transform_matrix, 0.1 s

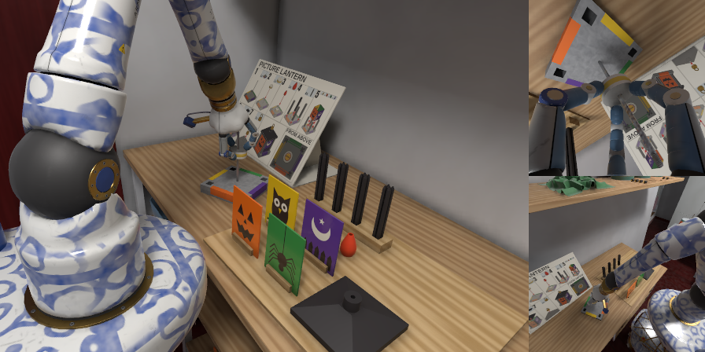R 461 313 124, 38 25 -89, 74 49 46, 35, tips 0 -27 146, 23 13 145, -20 11 145. Base. Camera 36 -435 496, 50 73 -46, 84 -54 5
matrix: -0.554 0.741 0.380 0.461 0.833 0.492 0.254 0.313 0.001 0.457 -0.889 0.124; gripper: 0.035; thumb: 0.000 -0.027 0.146; index: 0.023 0.013 0.145; middle: -0.020 0.011 0.145
base: 0.000 0.000 0.000

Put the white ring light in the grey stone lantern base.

matrix: -0.553 0.741 0.381 0.462 0.833 0.491 0.254 0.313 0.001 0.458 -0.889 0.085; gripper: 0.020; thumb: 0.000 -0.021 0.144; index: 0.017 0.010 0.143; middle: -0.017 0.010 0.143
